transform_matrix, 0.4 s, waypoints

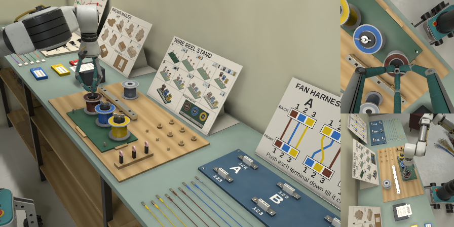R 535 -56 123, -2 1 -100, -45 89 2, 12, tips 0 -12 199, 10 6 199, -11 7 200. Base. Camera 295 -1312 747, 37 78 -50, 91 -40 5
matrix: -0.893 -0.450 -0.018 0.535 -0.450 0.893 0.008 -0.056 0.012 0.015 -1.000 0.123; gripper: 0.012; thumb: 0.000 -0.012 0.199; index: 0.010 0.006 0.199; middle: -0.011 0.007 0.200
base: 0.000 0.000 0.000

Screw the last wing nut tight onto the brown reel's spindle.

matrix: -0.958 -0.288 -0.019 0.535 -0.288 0.958 0.012 -0.056 0.014 0.017 -1.000 0.111; gripper: 0.000; thumb: 0.000 0.001 0.194; index: -0.006 -0.005 0.192; middle: 0.007 -0.007 0.192
